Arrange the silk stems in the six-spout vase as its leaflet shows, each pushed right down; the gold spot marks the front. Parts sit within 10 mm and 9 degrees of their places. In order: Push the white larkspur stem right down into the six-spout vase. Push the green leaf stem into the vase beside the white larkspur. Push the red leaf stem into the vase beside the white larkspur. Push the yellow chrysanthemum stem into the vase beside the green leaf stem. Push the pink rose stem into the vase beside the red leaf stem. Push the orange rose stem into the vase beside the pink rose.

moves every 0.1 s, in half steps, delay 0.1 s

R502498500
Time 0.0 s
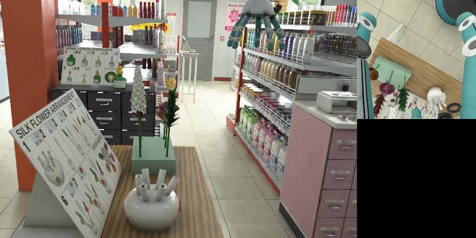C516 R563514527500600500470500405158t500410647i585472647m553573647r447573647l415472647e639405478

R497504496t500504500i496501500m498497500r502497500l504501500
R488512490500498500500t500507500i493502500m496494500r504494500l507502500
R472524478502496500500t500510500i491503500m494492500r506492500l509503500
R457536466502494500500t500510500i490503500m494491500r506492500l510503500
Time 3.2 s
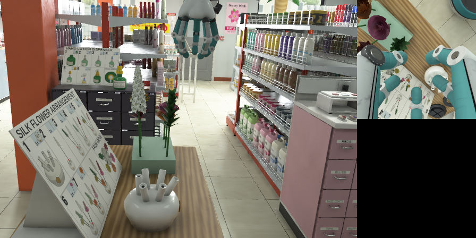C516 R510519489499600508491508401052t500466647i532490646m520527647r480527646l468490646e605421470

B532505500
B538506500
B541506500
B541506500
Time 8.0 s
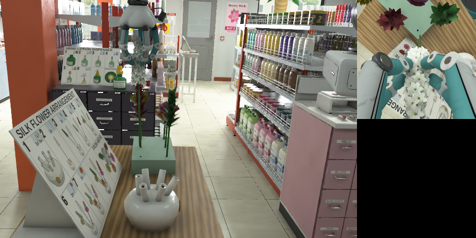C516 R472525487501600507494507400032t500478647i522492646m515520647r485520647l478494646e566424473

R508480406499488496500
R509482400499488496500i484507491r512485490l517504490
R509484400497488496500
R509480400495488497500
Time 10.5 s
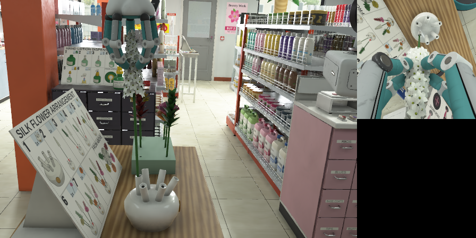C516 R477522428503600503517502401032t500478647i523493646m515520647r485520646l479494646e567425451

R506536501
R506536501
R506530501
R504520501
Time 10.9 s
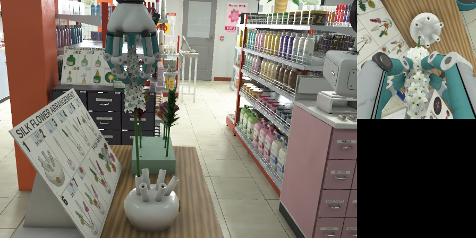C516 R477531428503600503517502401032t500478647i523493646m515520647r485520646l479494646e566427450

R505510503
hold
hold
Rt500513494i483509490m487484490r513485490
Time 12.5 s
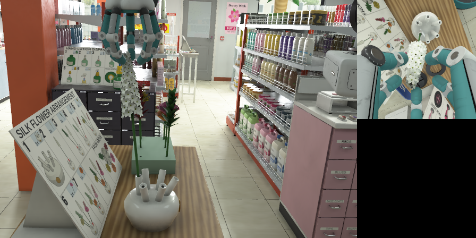C516 R476515429502600502512501401057t500464647i534489647m521530647r478530646l467489646e570422452

R498466525495532505500i503499500r499502500
R507478533495534505500
R514490538495536505500
R519498544497538505500
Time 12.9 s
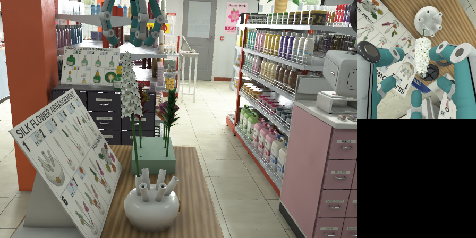C516 R475509434498600498487497401066t500460646i539487647m524533647r476533646l461487647e574418456

R521504545496538503500
R521510547496536503500
R521514549496536503500
R521516549496536503500
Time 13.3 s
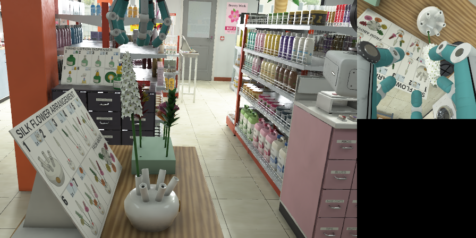C516 R479511444495600496460494409066t500460646i539487647m524533647r476533646l461487647e578414460

R521518547496536503500
R521520547496536503500
R519520550496536503500
R519522550496536501500
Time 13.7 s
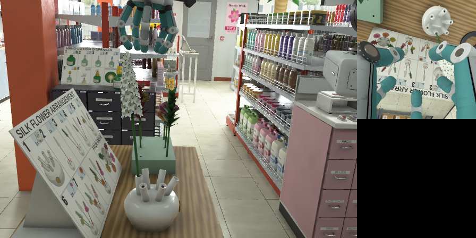C516 R483515454492600494436490424066t500459646i539487647m524533647r476533646l461487647e582412464

R519522548496538501500
R519520548496536503500
R521520549496536503500
R521520549496536501500
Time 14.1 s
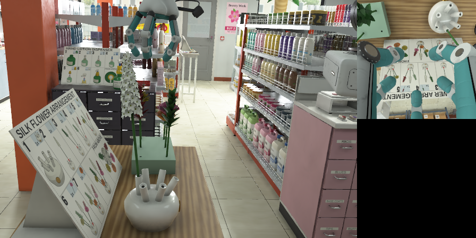C516 R486521465489599494418487445066t500459646i539487647m524533647r476533646l461487647e584411468

R519520550496536501500
R519518550494536501500
R521518549494538501500
R521520549496538501500
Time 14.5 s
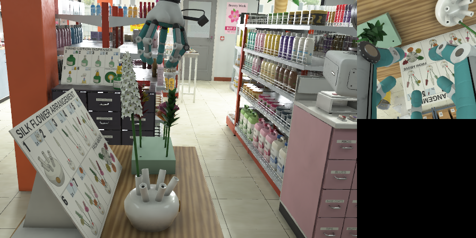C516 R490525475487599493406485471066t500459646i539487647m524533647r476533646l461487647e585410471

R519520550496536501500
R519520550496536501500
R521522549496536501500
R521522547494536501500
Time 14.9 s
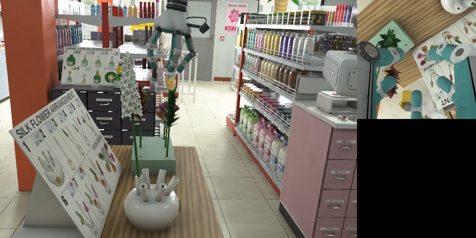C516 R493530486485599494401485499066t500459646i539487647m524533647r476533646l461487647e586410475

R519522548494536503500
R518526542496532503500
R515528536496526501500
R512526525498516500500
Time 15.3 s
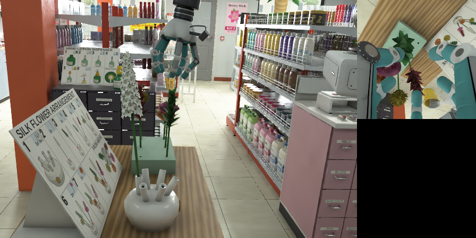C516 R497536496482598494404484524066t500459646i539487647m524533647r476533646l461487647e585411479

R506522513500508500500
R505514505500504500500
hold
hold
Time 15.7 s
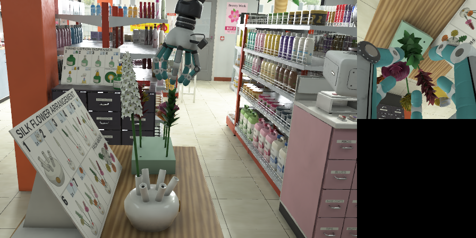C516 R498541498482598495406484530066t500459646i539487647m524533647r476533646l461487647e583412480

hold
hold
R502508498
R501518496500500502500
R501528494
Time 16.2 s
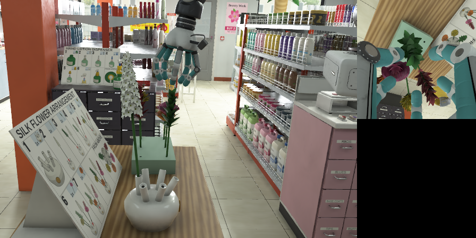C516 R498542498482598495406484530066t500459646i539487647m524533647r476533646l461487647e582413480

R501534496
R502548498
R500558502
R501556504
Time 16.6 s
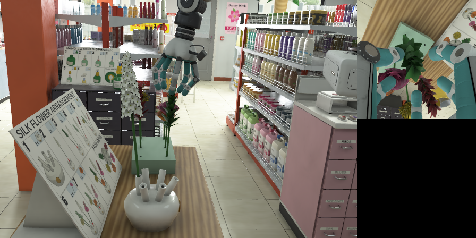C516 R497551497481598495406484530066t500459646i539487647m524533647r476533646l461487647e576417481

R503546504t500501500i498501500m499499500r501499500l502501500
R502534502t500505500i495502500m497496500r503496500l505502500
R502522502502500502500i495502500
R502508502t500505500i495502500m497496500r502496500l505502500
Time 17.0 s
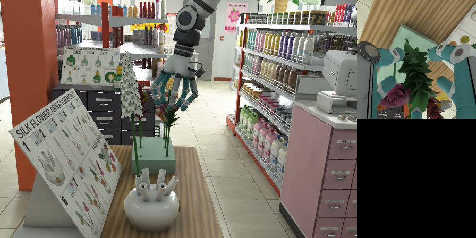C516 R497561497481598495406483530061t500462646i536488647m523531647r478531646l464488647e572421483

Rt500504500i494502500m497496500r503496500l505502500
Rt500504500i494502500m497496500r503496500l505501500
Rt500504500i494502500m497496500r503496500l505501500
Rt500504500i494502500m497496500r503496500l505501500
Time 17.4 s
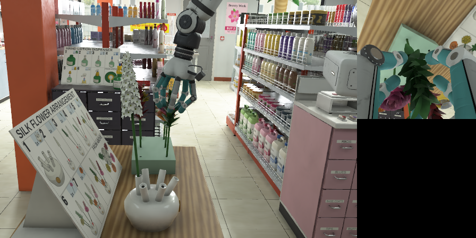C516 R497562497481598496406483530050t500467646i531490647m519527647r481527646l469490647e572421483

Rt500504500i499500499m497496500r503496500l500500499
Rt500499500m499498500r501499500l500500499
R502500502t500504498i490502496m496494497r504495497l509502496
Rt500510496i483505493m492489494r508489494l517505494
Rt500514494i478507490m489485491r511485491l521506491
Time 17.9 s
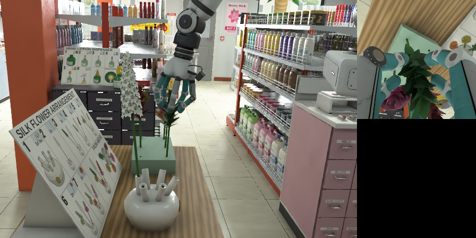C516 R497562497481598496406483530044t500469646i529491647m518524647r483524646l469490646e571421483

Ri480506491m489486492r510486492
Ri480505491
R502496500
R502484500
R504468499
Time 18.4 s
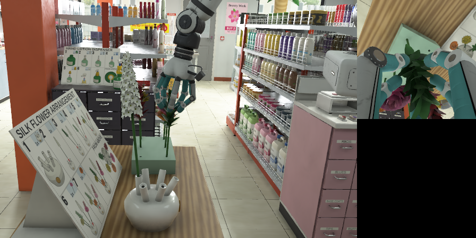C516 R497561497481598496406483530043t500470646i528492647m517523646r483523646l470491646e572421482

R506448499
R506432499
R505424493
R504426483i480504491l520504492
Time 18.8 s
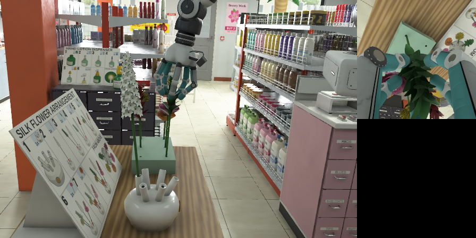C516 R497547496480598496406483530043t500470646i528492647m517523646r483523646l470491646e580414480

R504436457504498497500
R504448433506496497500
R503458413508494497500
R504466402507494495500
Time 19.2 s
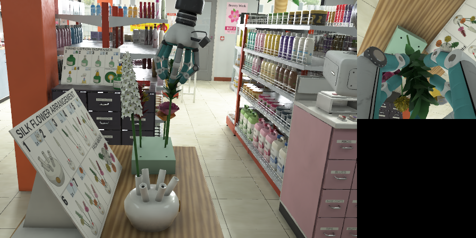C516 R498536483482598499405483527042t500470646i528492646m517523646r483523646l470491647e587409472

R501472399507494495500
R501476399510492497500
R501480399510492497500
R501480399508494497500
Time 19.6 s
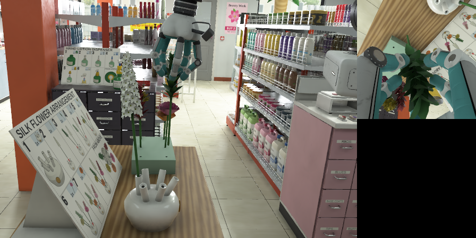C516 R498531460485599506403484521042t500470646i528492646m517523646r483523646l470491647e589408463

R499482399507494495500
R497484397507494495500
R493486398507494495500
R489484399507492495500
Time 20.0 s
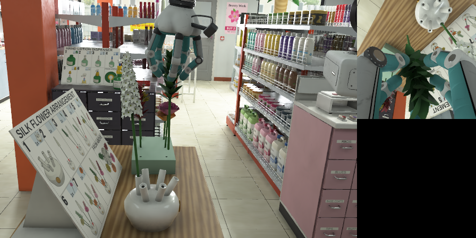C516 R496527437489599512402487516042t500470646i528492646m517523646r483523646l470491647e586410454

R485486399507492495500
R479490400507494495500i480503492r511487493l520503492
R468494404507494493500
R458498409507492491500
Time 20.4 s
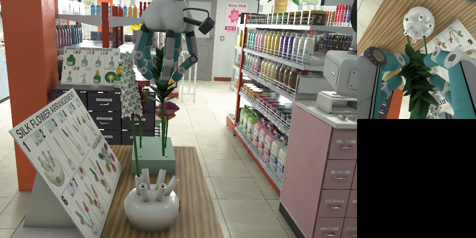C516 R491525415493598518401491510042t500470646i528491647m517523646r483523646l470491647e578418443

R449506417504492489500
R447512427504494489500
R454518446503494492500
R467522467501494494500
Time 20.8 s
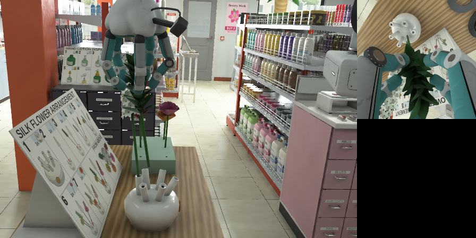C516 R480528399500598522400499504042t500470646i528491647m517523646r483523646l470490647e565435432

R484522486
R496518499
hold
hold
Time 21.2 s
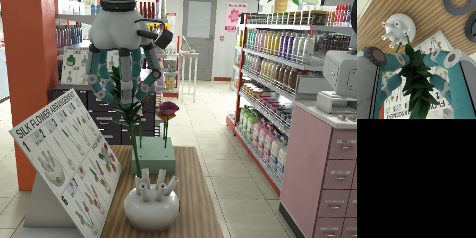C516 R477532397501598522400500503042t500470646i528491647m517523646r483523646l470490647e562440431

hold
R505506505502500500500
R505516507
R505522509
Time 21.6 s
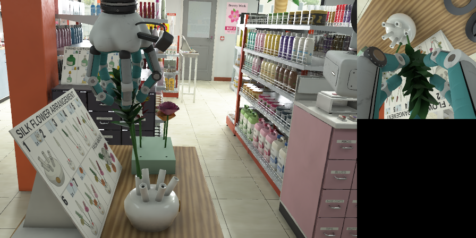C516 R477534397501597523400501503042t500470646i528491647m517523646r483523646l470490647e562441430

R506522511
R506522511
R508522511t500513494i480502491l521503491
R508526511
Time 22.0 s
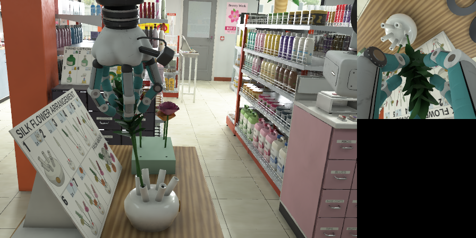C516 R478540399501597523400501503042t500470646i528491647m517523646r483523646l470490647e561441431

R508530513
R508532515
R508532513
R508528511
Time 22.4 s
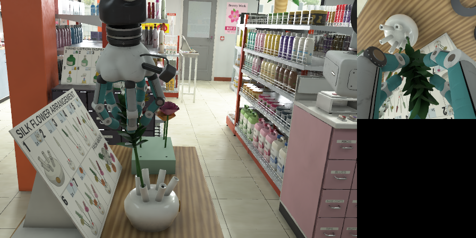C516 R479547402501597523400501503042t500470646i528491647m517523646r483523646l470490647e560442431

R505520509
R505510505
hold
hold
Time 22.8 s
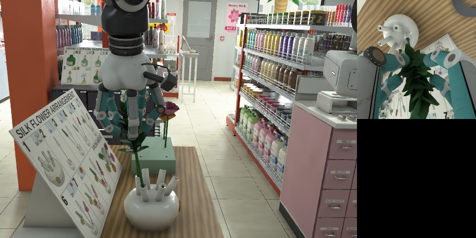C516 R479549403501597523400500503042t500470646i528491647m517523646r483523646l470490647e560443431

hold
R505504505t500507498i490501497m495494497r506494497l511501497
R505502503t500500501i499500500m500499500r500499500l501500500
R505500503t500499500i501500500m500501500r500501500l499500500
R504496501m500501500r500501500
R504486497t500499499m500501500r500501500l499500500
R501468490i500499500r499501500l499499500
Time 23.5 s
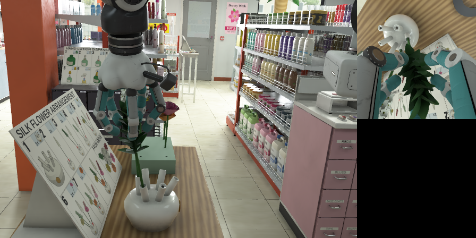C516 R479549403501597523400501503046t500468647i530491647m518524646r482525646l468490647e560442431

R495442482t500495500i504498500m503504500r497504500l496498500
R493422483t500492500i510496499m505508500r495508500l492497499
R495408497t500492500m505508500r495507500
R498402516498500500500t500496500i506498500l496499500
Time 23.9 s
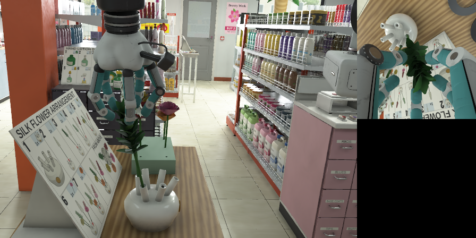C516 R478535399501597523400500503058t500462646i535489647m521529646r479529646l464488647e563439432

R500404542496500501500
R501412563496500501500m501501500r499501500
R502426579496502501500
R503442590496502501500
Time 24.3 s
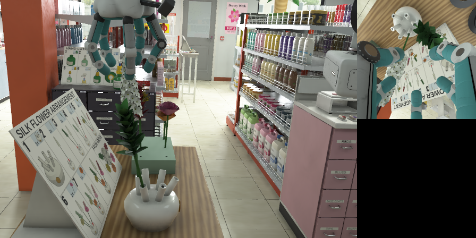C516 R477516409500598520400500503065t500460646i540487647m524533646r476533646l461488647e568428440

R502458599496502501500
R503472605496504501500
R504488609496506499500
R504500609496506499500
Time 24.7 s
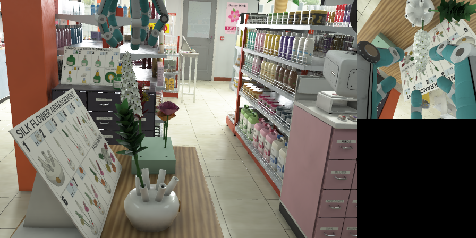C516 R477508431500599516400499505065t500460646i539487647m524533646r476533646l461488647e572421451

R502512607496506499500
R499520605496508501500
R497526606496508501500
R497528604496508501500
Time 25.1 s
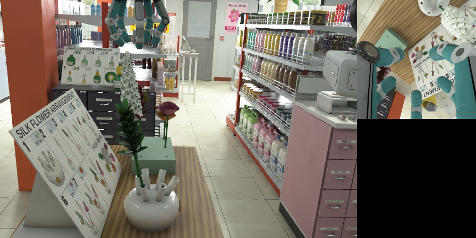C516 R476512454502599513401500511065t500460646i539487647m524533646r476533646l461488647e572419460

R497534602496510501500
R495536602498510500500
R493536600498508500500
R493538600496508501500
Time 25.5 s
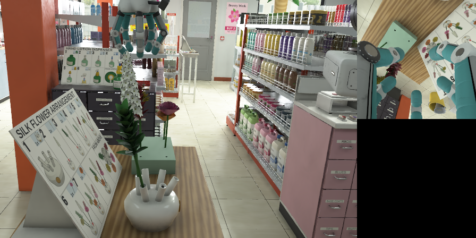C516 R475520476503600510402501518065t500460646i539487647m524533646r476533646l461488647e568422469

R493540600496510503500
R495540600496510503500
R494540598496510503500
R494542594496508503500
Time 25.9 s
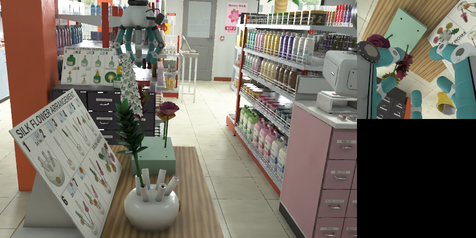C516 R472529498503600506403501525065t500460646i539487647m524533646r476533646l461488647e563428479

R496542580498506500500
R497540563498506500500
R500534540
R503526520500502502500
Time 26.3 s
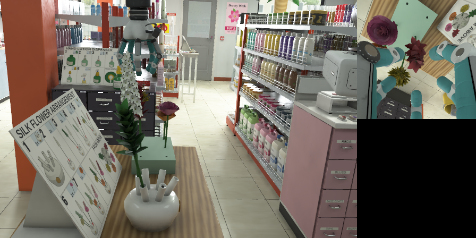C516 R471538514503600503404502530065t500460646i539487647m524533646r476533646l461488647e559435487

R503512508
hold
hold
hold
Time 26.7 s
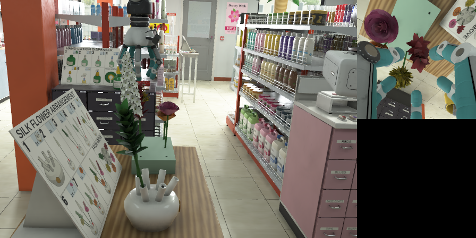C516 R471541516502600503405501530065t500460646i539487647m524533646r476533646l461488647e559436487

R502512498
R502528498
R504548499
R504562501
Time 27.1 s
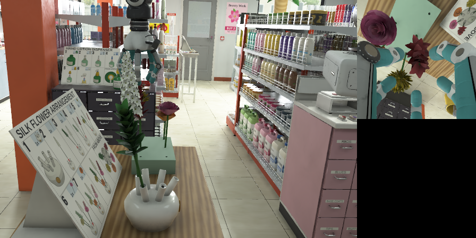C516 R471547515502600504405501530065t500460646i539487647m524533646r476533646l461488647e557439487

R505568503
R505560503t500501500i498501500m499499500r501499500l502500500
R505542503t500504500i495502500m497496500r503496500l505501500
R505526503i495502500
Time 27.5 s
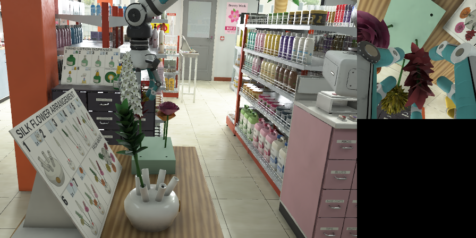C516 R471560515502600503405501530063t500461646i538488647m523532646r477532646l463488647e554445489

R504512501t500504500i494502500m497496500r503496500l505502500
Rt500504500i494501500m497496500r503496500l505502500
Rt500504500i494501500m497496500l505502500
Rt500504500i494502500m497496500r503496500l505502500
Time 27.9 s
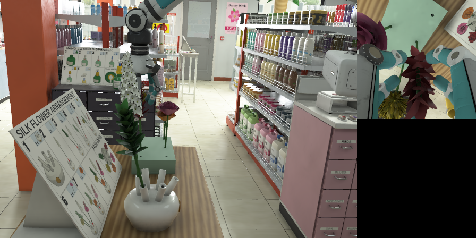C516 R471562516502600504405501530052t500466646i531490647m520527646r480527646l469490647e553445489

Rt500504500i494502500m497496500r503496500l505502500
Rt500504500i499501499m500499500r503496500l501500499
R502498502t500504500m500501500r500501500
Rt500504501m500501500
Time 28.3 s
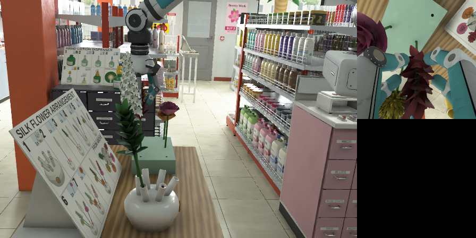C516 R471562516502600504405501530046t500471646i530490647m519526647r481526647l469490647e553445489

Rt500500499i496501499m498498499r502498499l503501499
Rt500504498i490503497m494491496r507490496l509503497
Rt500508496i483505494m490485493r511484493l516506494
Rt500512495i480507491m488483491r513482491l519507492
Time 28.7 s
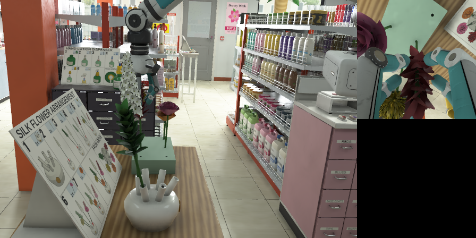C516 R471562516502600504405501530044t500472646i529490647m519524646r482525647l471490646e553445489

R502496502m488485492r512484491
R502484502m488486492
R502468500
R502450498
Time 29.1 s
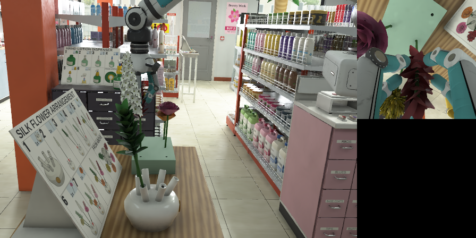C516 R471559516502600504405501530043t500472646i529490647m519524646r482524646l471490646e554444488

R502434498
R501422494
R502418486498498498500
R503428465493496497500
